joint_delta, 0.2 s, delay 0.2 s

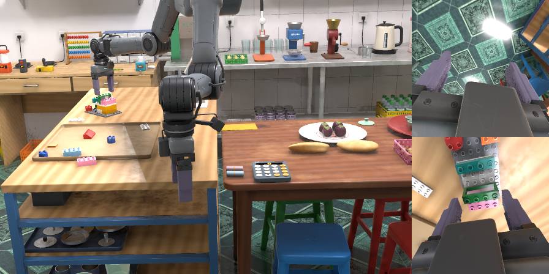R joints 14 18 49 66 -3 -89 3, 362 -656 959, 0 -1 -100, -79 -62 1, 70. L joints 6 22 67 81 12 -104 -80, 203 737 1051, 0 0 -100, 0 -100 0, 94. Torso joints 663. Base. Camera 343 1828 1527, -17 -93 -31, -98 19 -3

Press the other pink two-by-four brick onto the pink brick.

R467434494622386445644497 L500500500501500500500500 B500500500
